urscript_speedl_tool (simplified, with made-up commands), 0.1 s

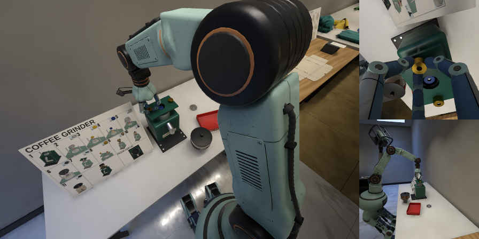R -140 456 400, 0 100 1, 31 -1 95, 18, tips 0 -17 146, 14 10 146, -16 7 146. Base. Head -22 53. Camera 1452, 0 80 60, 100 0 0

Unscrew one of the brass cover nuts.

speedl(in_tool([0.003, -0.001, 0.000, -0.02, -0.02, -2.26]), a=5)
rq_move(248)
set_thumb([0.000, 0.000, 0.000])
set_index([0.000, 0.000, 0.000])
set_middle([0.007, 0.012, -0.004])
set_base([0.000, 0.000, 0.00])
set_head([0.00, 0.00])
